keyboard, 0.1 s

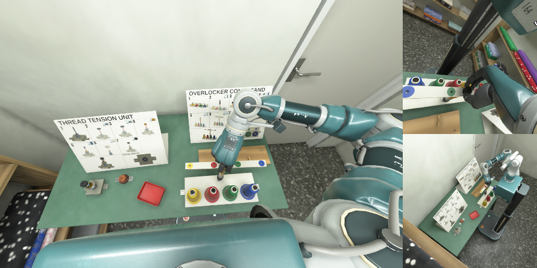R 87 488 163, 0 100 0, -43 0 -90, 12, tips 15 33 123, 24 60 125, 5 60 125, -11 43 56, -22 42 51. Base. Head -5 60. Camera 757, 0 87 50, 100 0 0

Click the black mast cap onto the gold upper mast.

> f1 x12 thumb 0 -8 2 index 1 5 1 middle 0 4 2
